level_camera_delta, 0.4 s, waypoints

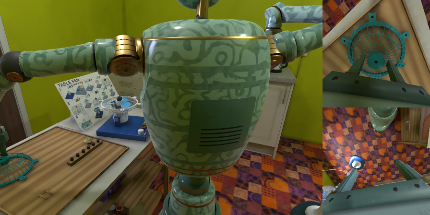R 484 171 942, 0 100 0, -91 -1 41, 110. L -641 504 671, 1 100 0, -30 0 95, 62. Base. Camera 573, 0 38 92, 100 0 0

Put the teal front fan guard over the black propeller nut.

R500500500 L500500500500500500475 B500500500
